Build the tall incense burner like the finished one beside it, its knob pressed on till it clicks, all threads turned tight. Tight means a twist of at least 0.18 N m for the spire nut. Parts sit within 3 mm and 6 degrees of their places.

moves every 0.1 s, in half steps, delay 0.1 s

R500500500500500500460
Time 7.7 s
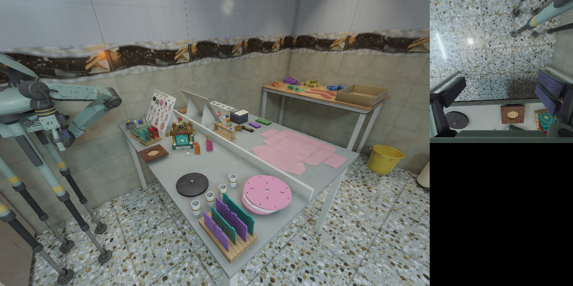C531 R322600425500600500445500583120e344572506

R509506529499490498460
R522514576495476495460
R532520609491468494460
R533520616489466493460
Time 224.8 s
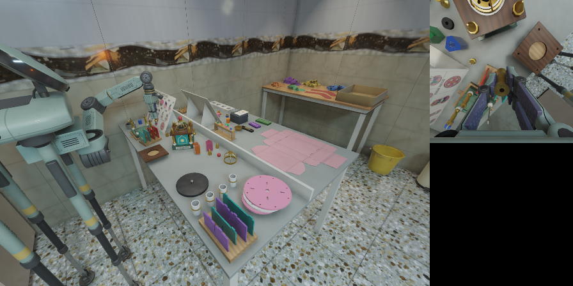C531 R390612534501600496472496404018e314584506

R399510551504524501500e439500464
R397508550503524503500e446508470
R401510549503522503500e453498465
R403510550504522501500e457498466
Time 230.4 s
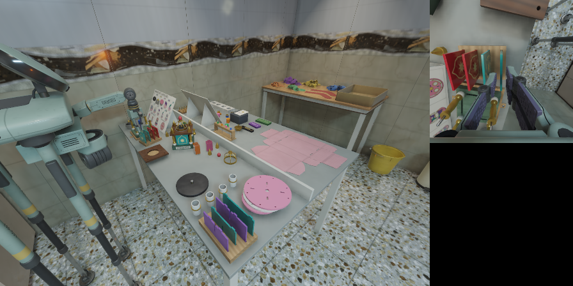C531 R361637534500600500432500426018e284591489

R500542500
R500528500
R500516500500500500482
R500510500
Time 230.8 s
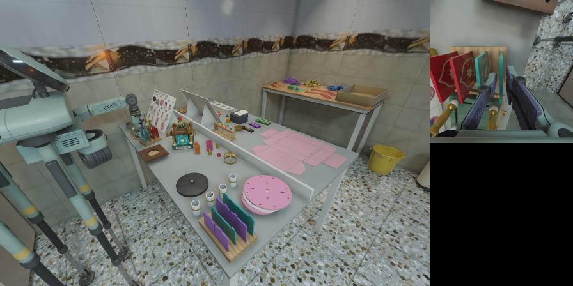C531 R361645534500600500432500426018e283595489

hold
hold
hold
hold
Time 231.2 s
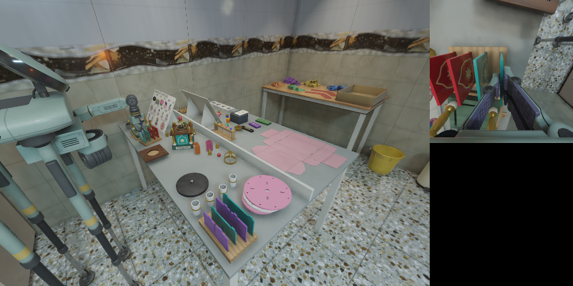C531 R361646534500600500432500426005e283596489

hold
R500448500
R500398502
R497380512502500499500
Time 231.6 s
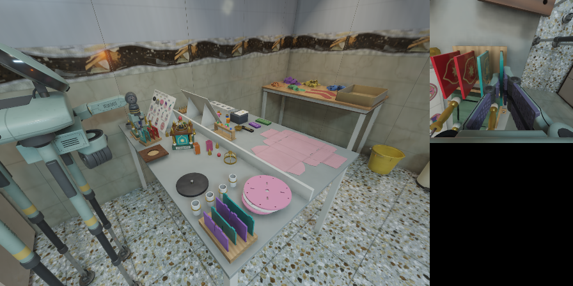C531 R361638535500600500432500426004e283594489

R493390527506500500500
R484406554510500501500
R477422577515500500500
R464442586515504500500e517496515
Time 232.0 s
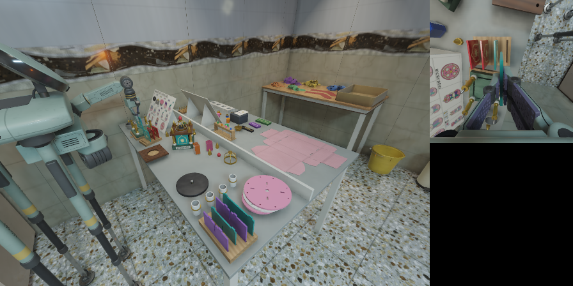C531 R358616543501600506432505426004e288584489

R448456590510508501500e516502517
R429476583500514502500
R415492574491520504500
R416514561486520505500
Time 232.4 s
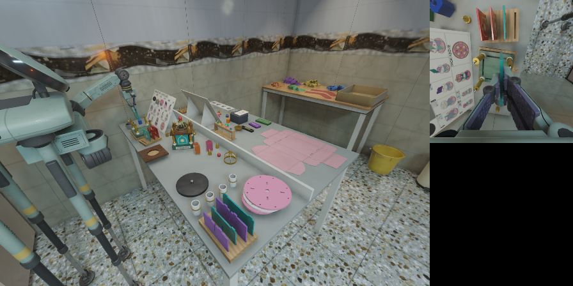C531 R346608561501600508427507432004e292584492

R432530547487516503500
R460536529493510502500e502508507
R480534514498506501500e496504499
R493522502
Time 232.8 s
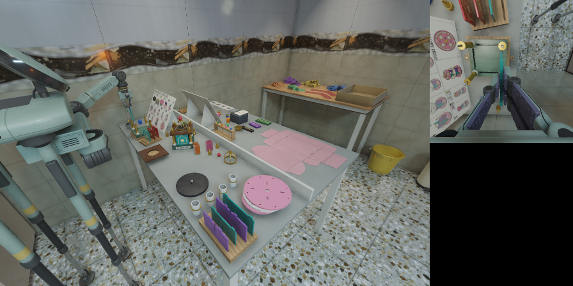C531 R334614570500600500420500440004e294586496

hold
hold
hold
R500530500
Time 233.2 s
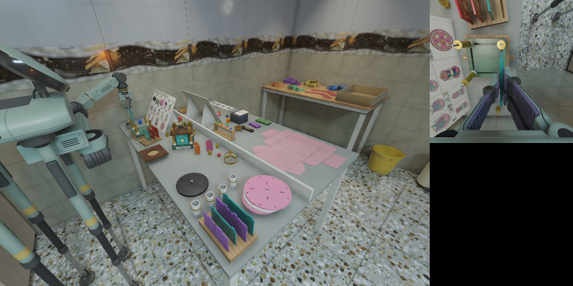C531 R334616570500600500420500440004e294587495

R500560500
R500576502e479528495
R500574500e482512489
R500568498e484514492
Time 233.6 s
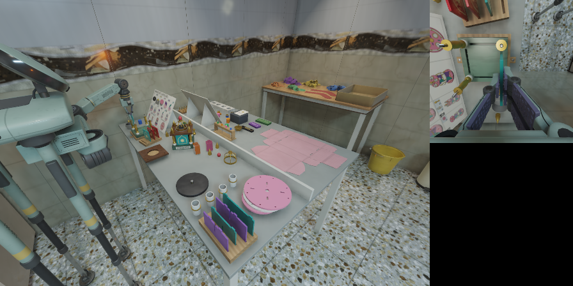C531 R334628570500600500420500440004e290591495

R498560500e486520497
R500544500500500500500
R500530500
R500518500
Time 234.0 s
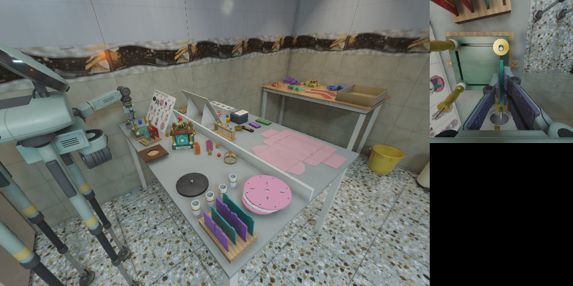C531 R334640570500600500420500440004e288595494

R500510500
R500504500
hold
hold
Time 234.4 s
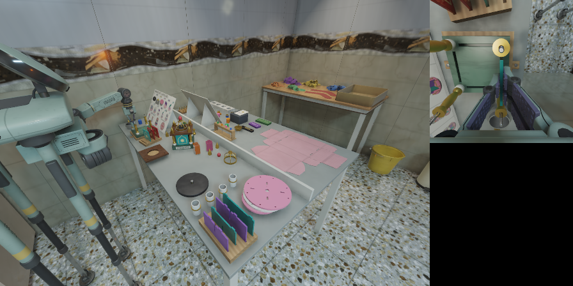C531 R334642570500600500420500440004e287596494

hold
R500498500500500500512
hold
hold
hold
